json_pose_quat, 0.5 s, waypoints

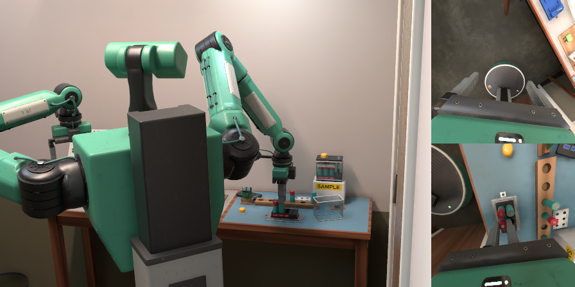R 332 -542 73, 0 1 -100, 77 -64 -1, 16. L 463 108 280, 0 0 -100, 0 -100 0, 110. Camera -1248 378 806, 88 -38 -28, -41 -91 -5
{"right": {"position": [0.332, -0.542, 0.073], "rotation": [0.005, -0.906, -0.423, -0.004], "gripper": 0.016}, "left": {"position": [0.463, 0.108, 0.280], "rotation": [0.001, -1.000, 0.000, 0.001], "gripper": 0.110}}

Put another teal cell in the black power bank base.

{"right": {"position": [0.332, -0.542, 0.063], "rotation": [0.005, -0.906, -0.424, -0.004], "gripper": 0.000}, "left": {"rotation": [0.001, -1.000, -0.001, 0.001]}}
